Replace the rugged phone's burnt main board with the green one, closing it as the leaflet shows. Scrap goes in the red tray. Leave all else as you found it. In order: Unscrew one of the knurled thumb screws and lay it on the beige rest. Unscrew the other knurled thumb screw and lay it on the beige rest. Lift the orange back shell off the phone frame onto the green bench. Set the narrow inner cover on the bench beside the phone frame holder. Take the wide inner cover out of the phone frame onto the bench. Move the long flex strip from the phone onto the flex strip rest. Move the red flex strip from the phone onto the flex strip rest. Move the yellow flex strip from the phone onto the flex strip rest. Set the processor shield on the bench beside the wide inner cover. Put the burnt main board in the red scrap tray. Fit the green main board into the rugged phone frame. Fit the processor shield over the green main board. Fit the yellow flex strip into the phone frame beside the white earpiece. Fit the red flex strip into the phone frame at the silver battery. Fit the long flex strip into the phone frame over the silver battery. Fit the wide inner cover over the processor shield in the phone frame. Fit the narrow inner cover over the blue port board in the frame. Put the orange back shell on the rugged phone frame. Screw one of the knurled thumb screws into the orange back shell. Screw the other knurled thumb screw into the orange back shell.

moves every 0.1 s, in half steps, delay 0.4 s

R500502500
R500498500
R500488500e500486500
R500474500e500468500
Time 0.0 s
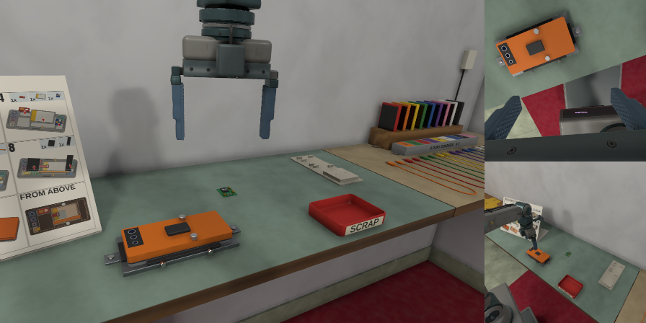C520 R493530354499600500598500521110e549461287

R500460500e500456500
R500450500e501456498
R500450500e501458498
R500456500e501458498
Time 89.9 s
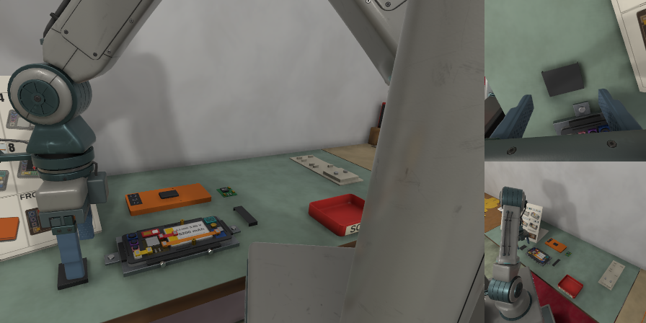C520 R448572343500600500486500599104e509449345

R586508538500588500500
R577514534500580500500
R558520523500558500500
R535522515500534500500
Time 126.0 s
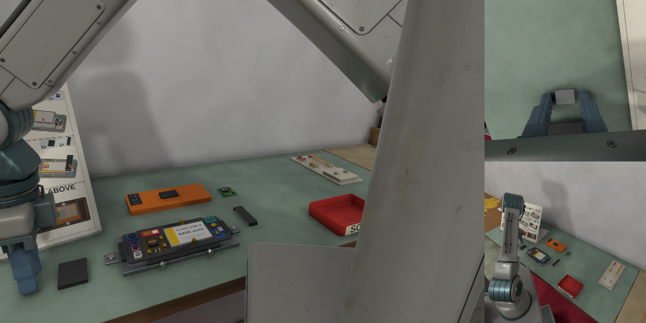C520 R428580335500600500455500589032e492464345

R502500501
R502498501
R502492501
R502486501498502499500
R511474505496518498500
R524466510495538498488
R548466521493562495500
R565472531491580490500
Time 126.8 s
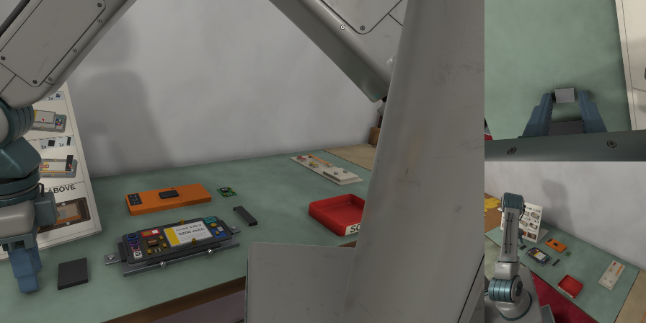C520 R428579335500600500455500589032e493463345

R577480538490590487500
R580486537489592484500
R582494538492590483500
R581500540494590480500
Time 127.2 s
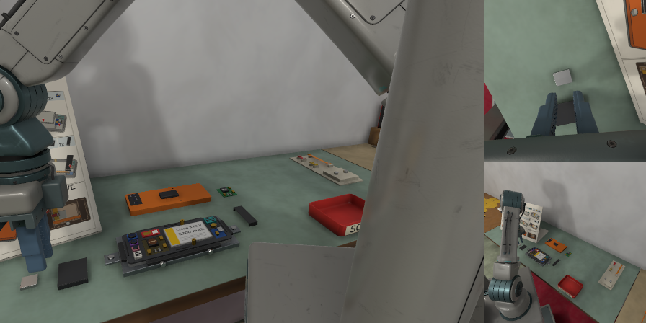C520 R435572338502600496487505599020e501456346

R579506539494586478500
R572510536496578479500
R554518526498558484500
R533522515499536488500
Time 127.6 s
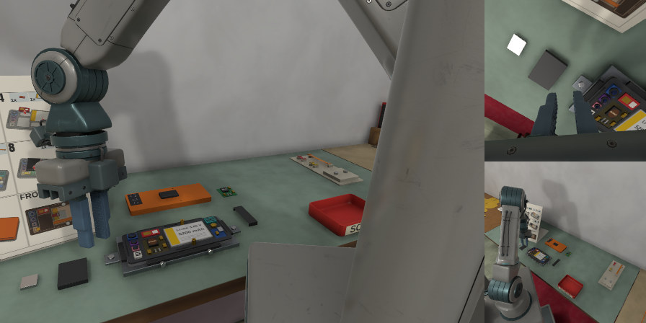C520 R452570347507599485552509585020e510450347

R515516506498516495500
hold
R502502501
hold
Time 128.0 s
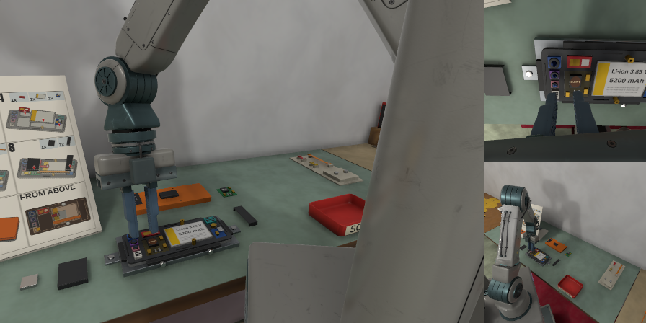C520 R465572353511597478587501549020e512450349

R500504500
R500512500
R500522500
R502520501
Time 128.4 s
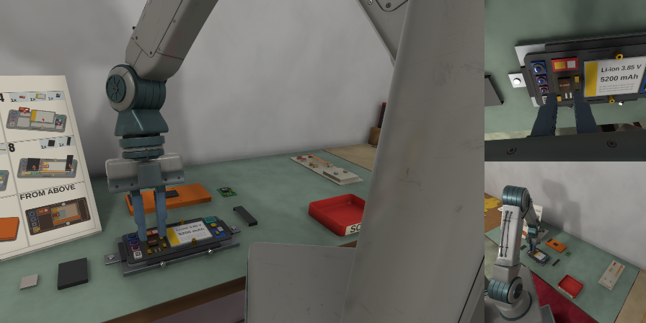C520 R466573354512597477589500545020e512450350

R502514501
hold
hold
hold
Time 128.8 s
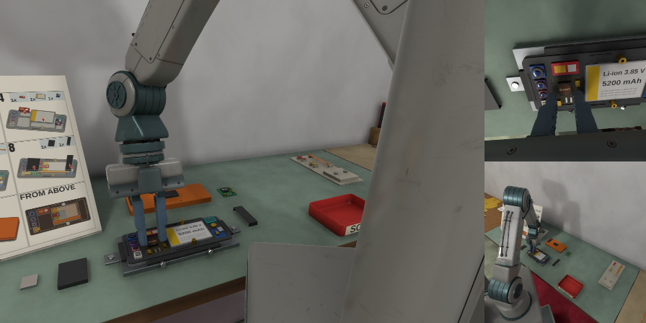C520 R466576354512597477589500546020e511451351

R500502500500500500491
hold
hold
hold
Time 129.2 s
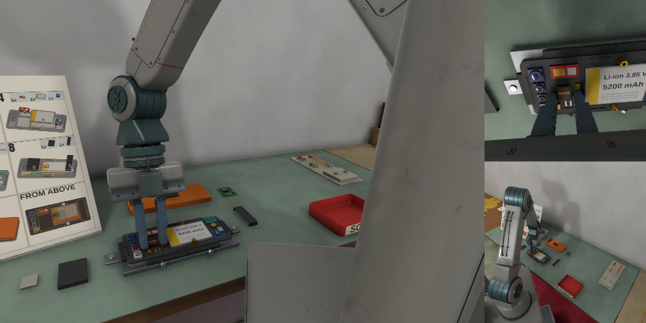C520 R466577354512597477589500546020e510452351

R500504500500500500495
R500504500500500500504
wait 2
R500502500
R500498500
R500496500
R500492500
R500490500
R502484501
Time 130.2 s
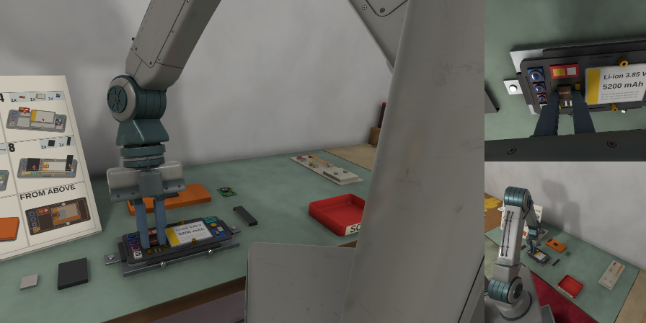C520 R466577354512596477589500546015e510452351

R510476507
R526466516
R554464531
R581466544
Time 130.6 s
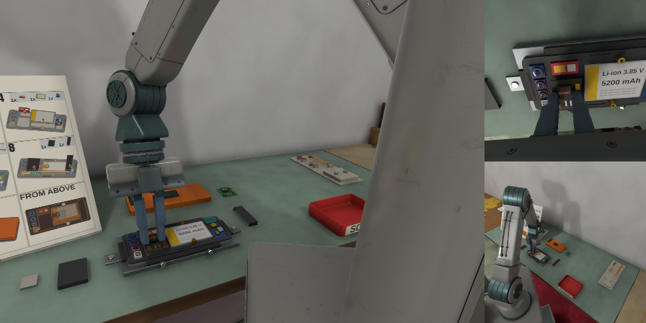C520 R466574354512597477589500546015e512450350

R598472554
R606478558
R611486556
R615492551
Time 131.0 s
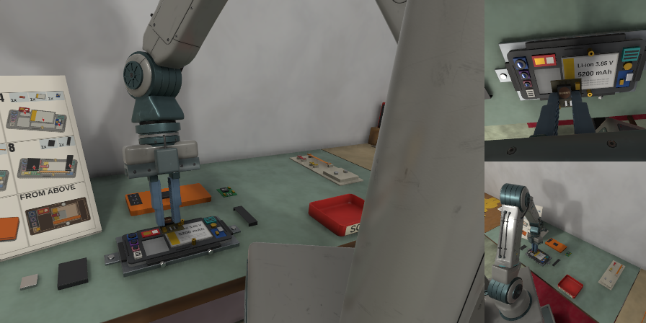C520 R477567360512597477589500546015e521444349

R617496547
R616498545
R617500541
R622504536
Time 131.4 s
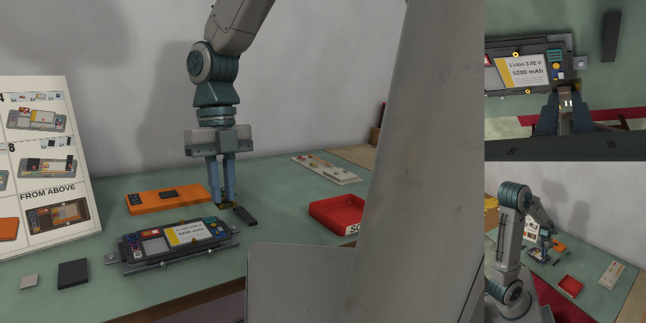C520 R500563372511597477589500546015e534439349

R622508532
R619514528
R608520523
R592524519
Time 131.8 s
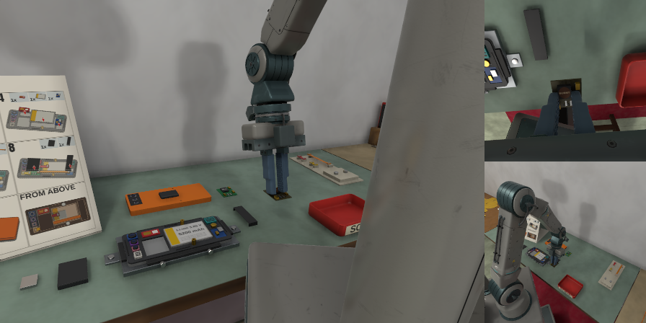C520 R525563381511597477589500546015e544437349

R564526513
R539526506
R516518503
hold
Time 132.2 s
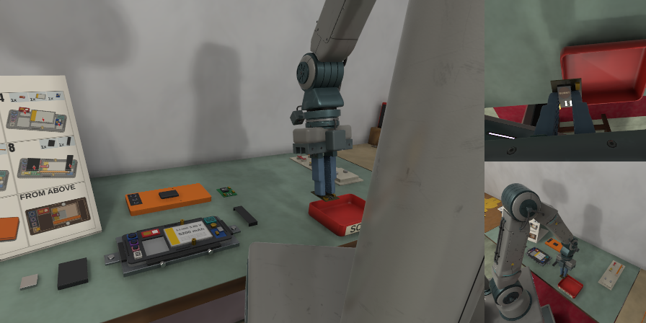C520 R547566386512597477589500546015e551437352

hold
hold
hold
R496524498
